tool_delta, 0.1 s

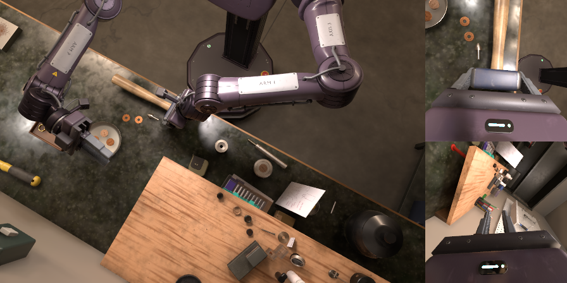R -266 721 94, 78 18 -61, 50 -76 42, 26. L -122 908 274, -40 89 23, 48 0 88, 95. Camera 949, 0 98 18, 100 0 0

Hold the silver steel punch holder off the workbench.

R501502500500500500500 L511501478500501500490
